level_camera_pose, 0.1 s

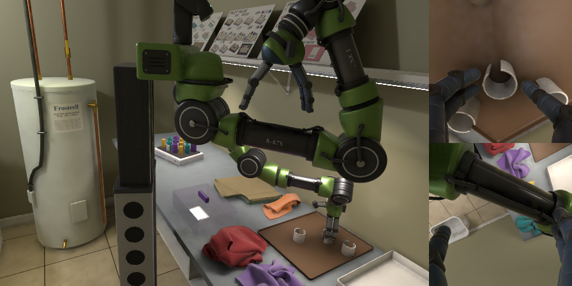R 144 110 623, 0 100 0, 99 0 14, 126, tips 0 -75 146, 12 74 147, -12 74 147. L 509 689 990, -1 100 0, 28 0 96, 52, tips 0 35 145, 12 -33 146, -12 -34 147. Base. Camera 1590, 2 32 95, 100 -5 0
R536528406500600500599500514126t500500500i500500500m500500500 L627672497499600500528500596052t500500500i500500500m500500500 B500500500

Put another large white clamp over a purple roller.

L627673497500600500528500596044t500496501i500504501m500505500
